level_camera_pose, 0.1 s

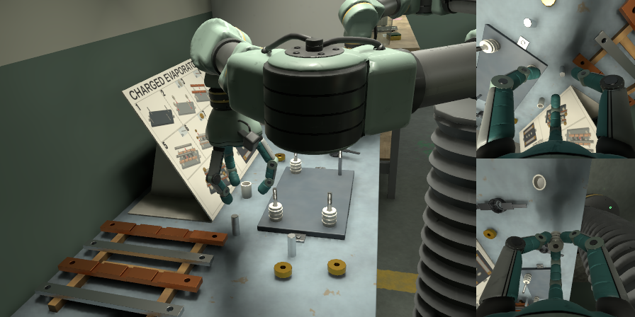R 280 342 1068, -1 100 0, 65 1 -76, 18, tips 0 -16 146, 14 9 146, -16 10 146. L -20 335 657, 6 100 0, -65 4 -75, 56, tips 0 37 146, 31 -18 146, -31 -18 146. Base. Camera 1289, -3 39 92, 100 8 0
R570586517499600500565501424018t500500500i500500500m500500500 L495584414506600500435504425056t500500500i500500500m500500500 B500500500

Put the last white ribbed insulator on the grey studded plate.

R565578506500600500565500424003t500511495i485492492m514491492 L482584406504600500445502417056
